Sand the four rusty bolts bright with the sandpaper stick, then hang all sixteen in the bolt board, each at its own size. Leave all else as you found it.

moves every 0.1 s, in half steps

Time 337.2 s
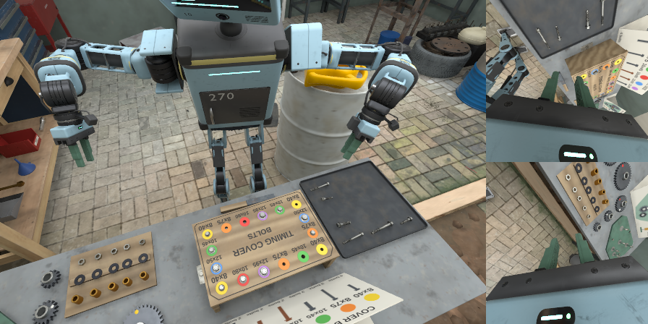C550 R374648371505591458494459409033e344604466 L584653384464589473486466407032e635613467

L528578541517474522500
L523584534517474522500
L516588525517472522500
L508590521517472522500
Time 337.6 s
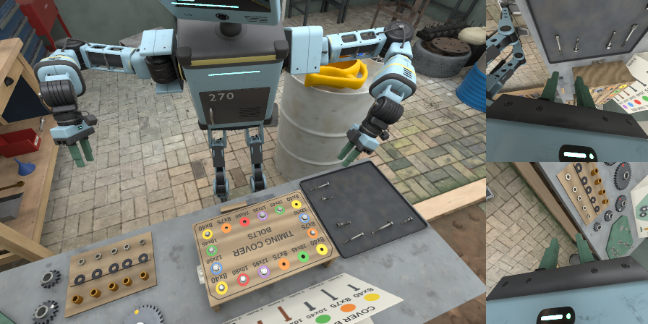C550 R374648371505591458494459409033e344604466 L588669390456586475507476403032e634600474

L502592515519474522500
L497590510519474522500
L493582504517474522500
L491570502515476519500
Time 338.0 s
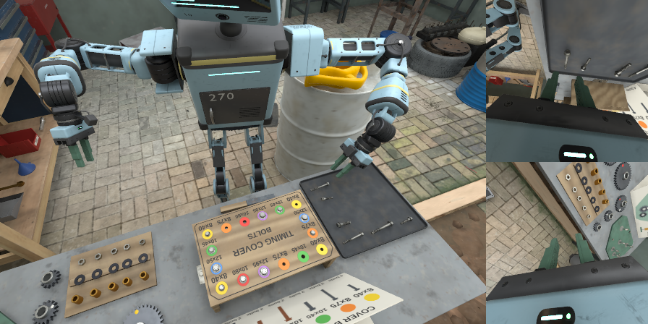C550 R374648370505591458494459409033e344604466 L587691392445580476531494405032e635609472

L493550502511484514500
L496530501506490508500
L498514499503494503500
hold
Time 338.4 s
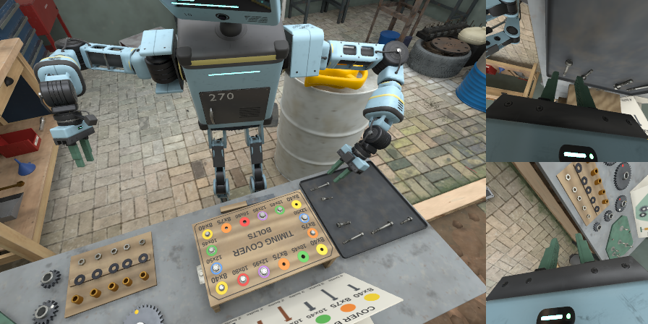C550 R374647371505591458494459409033e344604466 L586697392442578476539500408032e635615470

hold
hold
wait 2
L494512498
L491528495
